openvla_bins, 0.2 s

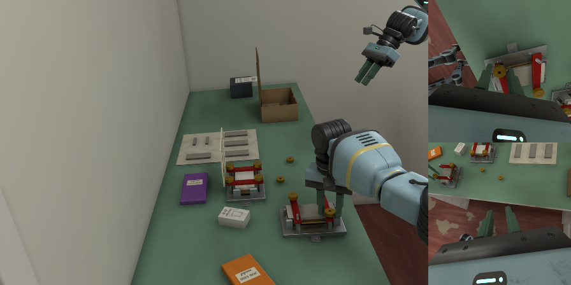R 486 -206 1327, -53 83 18, -30 -39 87, 26. L 289 171 1010, 11 90 43, -86 -13 49, 32. Base. Camera 1506, -11 -90 -43

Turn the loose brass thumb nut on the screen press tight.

128 128 128 128 128 128 60 128 128 128 122 79 104 46 128 128 128
